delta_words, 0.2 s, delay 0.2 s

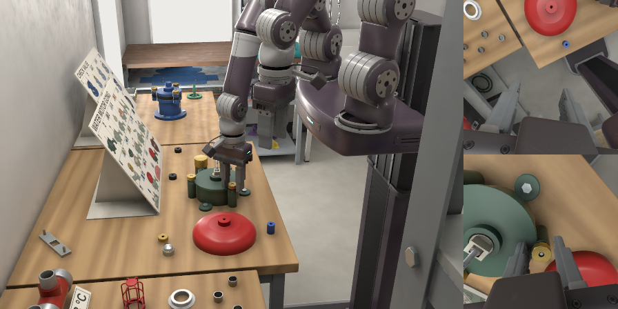R 0 618 1111, 0 100 1, 85 0 -52, 35. L 83 385 893, -1 100 1, 53 0 85, 54. Base. Camera 1545, 0 43 90, 100 1 0

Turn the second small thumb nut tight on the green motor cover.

R left 1 ccw 47 tipright 1 L tipaway 0 B500500500
